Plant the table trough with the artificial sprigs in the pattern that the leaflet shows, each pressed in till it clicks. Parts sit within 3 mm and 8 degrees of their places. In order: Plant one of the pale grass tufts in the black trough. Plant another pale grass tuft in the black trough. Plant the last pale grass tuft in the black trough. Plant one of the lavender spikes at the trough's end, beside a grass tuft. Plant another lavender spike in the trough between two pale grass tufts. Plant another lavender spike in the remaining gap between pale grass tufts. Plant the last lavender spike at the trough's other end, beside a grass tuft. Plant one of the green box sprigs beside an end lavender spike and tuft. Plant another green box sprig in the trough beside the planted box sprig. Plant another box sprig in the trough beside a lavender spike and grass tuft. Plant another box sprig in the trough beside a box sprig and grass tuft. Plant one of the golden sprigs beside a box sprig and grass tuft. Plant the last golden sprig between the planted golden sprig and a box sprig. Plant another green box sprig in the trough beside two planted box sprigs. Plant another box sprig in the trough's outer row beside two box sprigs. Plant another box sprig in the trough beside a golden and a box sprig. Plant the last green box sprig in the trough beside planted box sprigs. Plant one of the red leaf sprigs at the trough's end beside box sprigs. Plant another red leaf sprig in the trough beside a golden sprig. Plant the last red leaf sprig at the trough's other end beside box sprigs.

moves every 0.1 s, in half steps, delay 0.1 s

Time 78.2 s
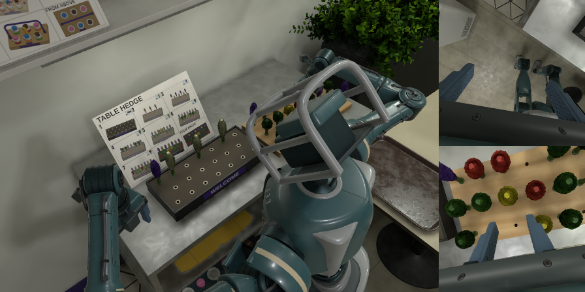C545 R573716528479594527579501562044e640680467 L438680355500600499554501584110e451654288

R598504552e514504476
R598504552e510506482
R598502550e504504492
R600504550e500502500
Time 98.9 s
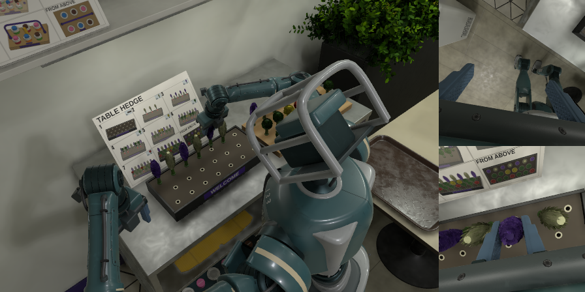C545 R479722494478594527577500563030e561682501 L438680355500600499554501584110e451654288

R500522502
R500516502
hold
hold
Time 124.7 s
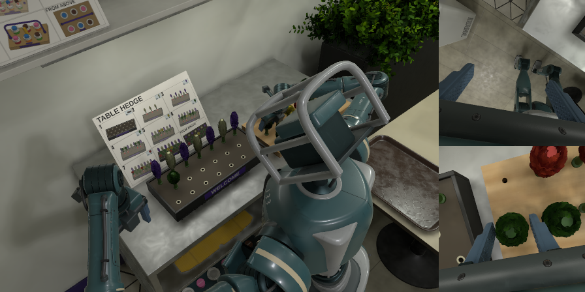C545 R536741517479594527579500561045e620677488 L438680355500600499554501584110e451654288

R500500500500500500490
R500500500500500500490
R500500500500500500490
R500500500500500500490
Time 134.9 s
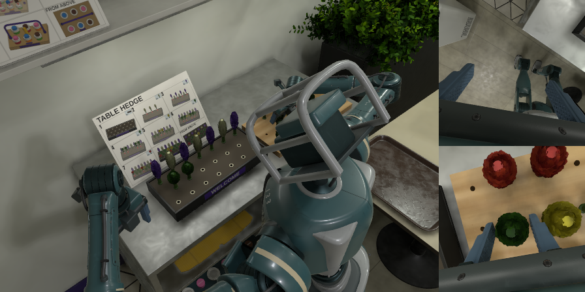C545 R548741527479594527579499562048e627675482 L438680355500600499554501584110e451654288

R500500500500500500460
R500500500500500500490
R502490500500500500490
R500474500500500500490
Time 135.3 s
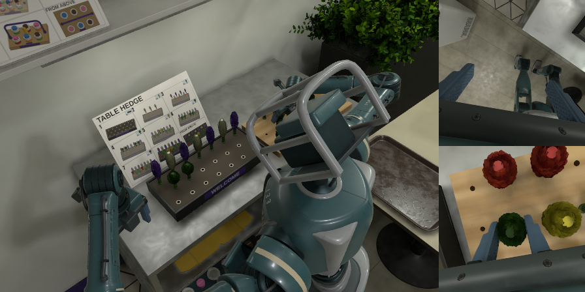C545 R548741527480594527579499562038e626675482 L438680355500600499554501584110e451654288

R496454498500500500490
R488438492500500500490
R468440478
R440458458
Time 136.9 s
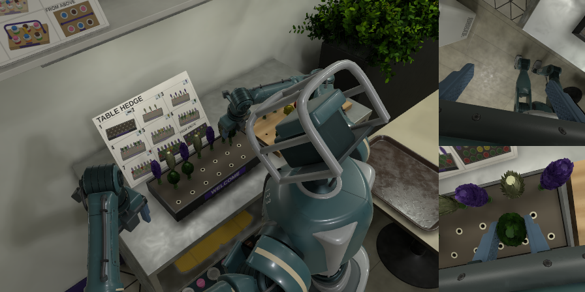C545 R496725488479594527577499563037e576682502 L438680355500600499554501584110e451654288

R490524494
R498512498
hold
hold
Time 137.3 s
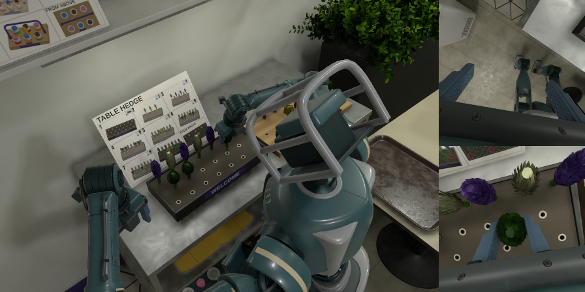C545 R494728487479594527577500563037e575683502 L438680355500600499554501584110e451654288

R500504498
R500510496
R500518498
R498522502
R498516504
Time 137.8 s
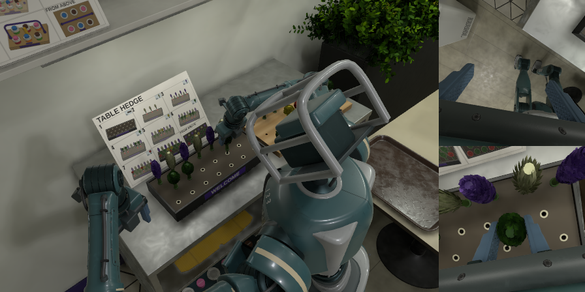C545 R494730487479594527577500564037e574684502 L438680355500600499554501584110e451654288

hold
hold
hold
R502512500
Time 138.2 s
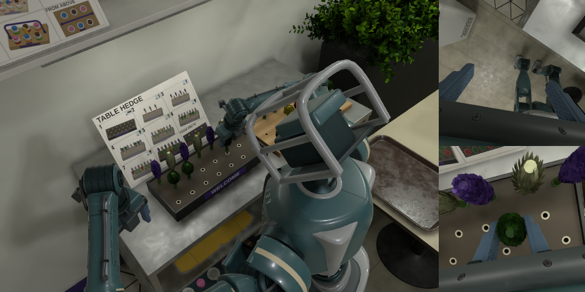C545 R494732487479594527577500564037e575685502 L438680355500600499554501584110e451654288

R502522498
R502528498
R500528498
R500526498
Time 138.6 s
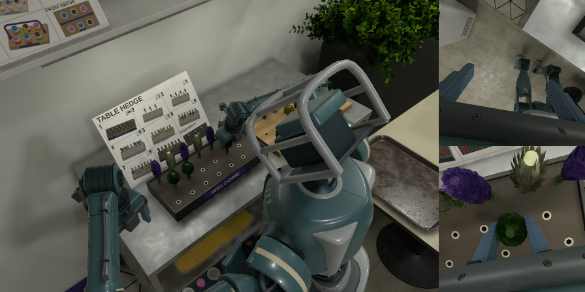C545 R494735487478594528577500563039e575686502 L438679355499600500554501584110e451654288

R500522498
R500510498
R500498498
R500494498
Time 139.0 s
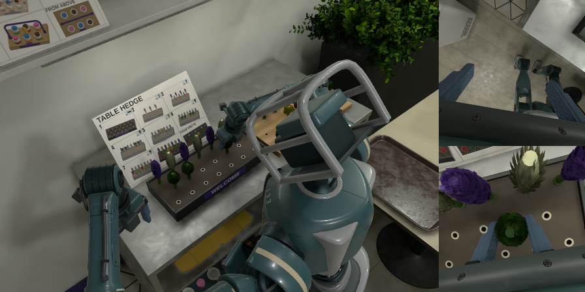C545 R494735488478594527577500563041e575686502 L438680355500600499554501584110e451654288

hold
hold
hold
R500494498500498498510
hold
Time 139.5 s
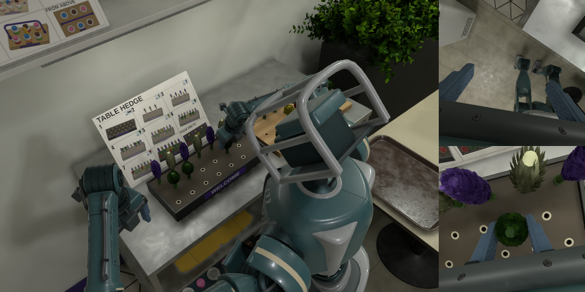C545 R494735488478594527577500564046e575686502 L438680355500600499554501584110e451654288

hold
hold
R500498500
R502484500
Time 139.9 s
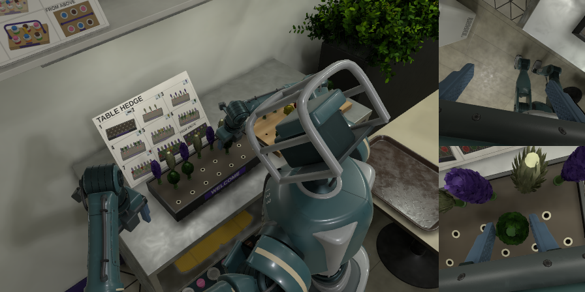C545 R494734487478594527577499564052e575686502 L438680355500600499554501584110e451654288

R504466504e506482502
R516446516e522474502
R530438530500502500500e536474500
R548454548e560478496
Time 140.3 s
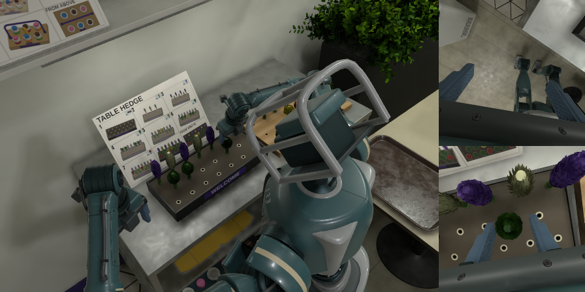C545 R497725489478594527577500564052e577682502 L438680355500600499554501584110e451654288

R564476564
R574494570
R576502572
R576506574
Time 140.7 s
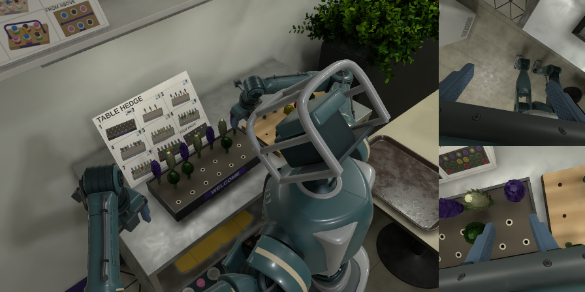C545 R511721503478594526577500564052e593679500 L438680355500600499554501584110e451654288

R576506574500502498500
R576506572
R574508572
R576508574
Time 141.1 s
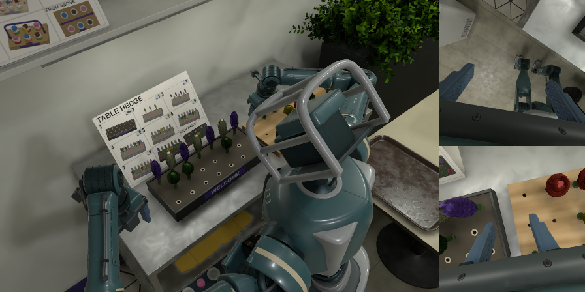C545 R529722521479594526578500563052e614677492 L438680355500600499554501584110e451654288

R576506572
R574506572500502500500
R574506572
R576508572e526502482
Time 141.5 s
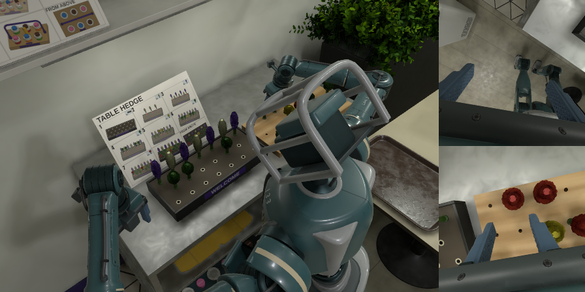C545 R546724537479594526578500563052e622675486 L438680355500600499554501584110e451654288

R576506572
R576506574
R576506574500502498500
R574506572
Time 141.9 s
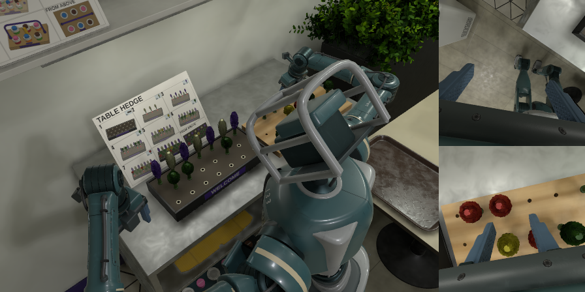C545 R560725550479594526578500562052e625676484 L438680355500600499554501584110e451654288

R574506572
R576506572
R574506570
R566508564
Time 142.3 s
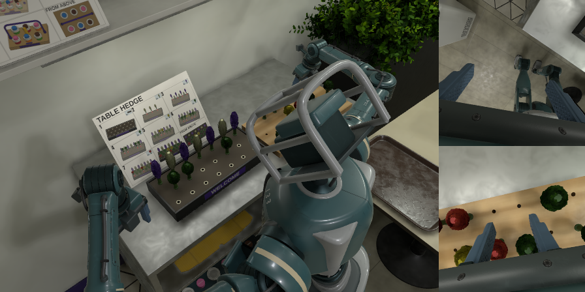C545 R577726566479594526579500562052e623676485 L438680355500600499554501584110e451654288

R556508554502502500500
R544508542
R530506530
R514504514500500498500
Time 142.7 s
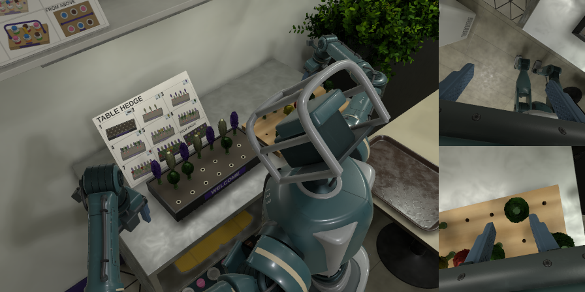C545 R588728577479594527579500561052e618677489 L438680355500600499554501584110e451654288

hold
hold
R494512508
R488528514
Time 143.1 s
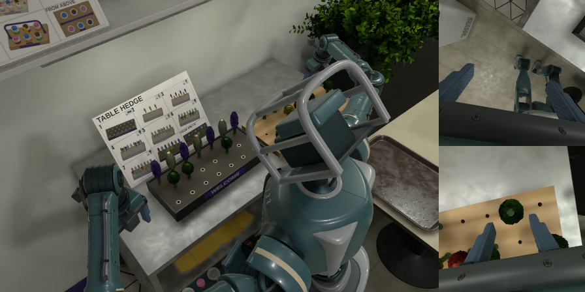C545 R589729578479594527579500561052e616677490 L438680355500600499554501584110e451654288

R486544516
R488548516
R492540512
R494528508
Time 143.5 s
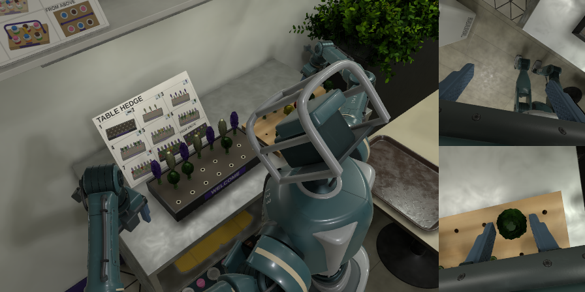C545 R586738582479594527579500561052e611679493 L438680355500600499554501584110e451654288

R496514504
R498504500
hold
hold
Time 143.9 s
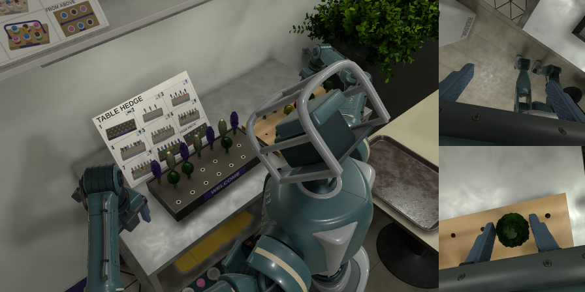C545 R586740582479594527579500561052e609680494 L438680355500600499554501584110e451654288

R500500500500500500460
R500500500500500500460
R500500500500500500460
R500500500500500500460
